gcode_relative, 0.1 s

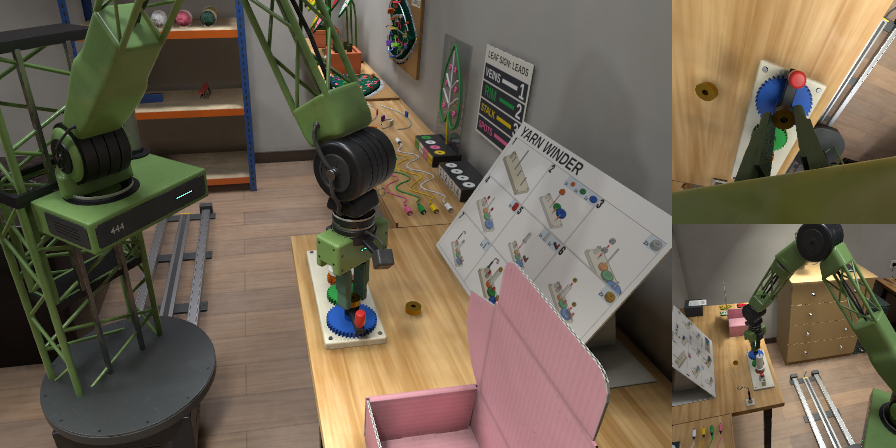R 798 -93 56, 0 0 -100, -25 -97 0, 25. Base. Camera 1128 -697 580, -45 75 -48, 86 51 0

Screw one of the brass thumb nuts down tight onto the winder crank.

G91 G1 X0.0 Y0.0 Z0.0 A0.0 B0.0 C-9.0 S16.9
